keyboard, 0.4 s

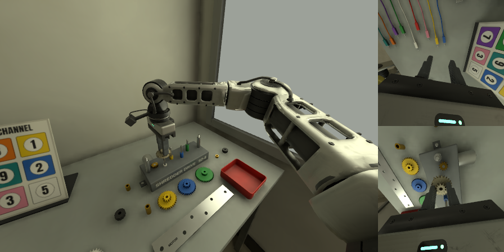R -94 290 367, 0 100 0, -61 0 79, 26. L -479 231 56, -1 100 -1, -24 0 97, 40. Base. Camera 413, 0 47 88, 100 0 0

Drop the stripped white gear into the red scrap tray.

R> d54 r10 s6 x26
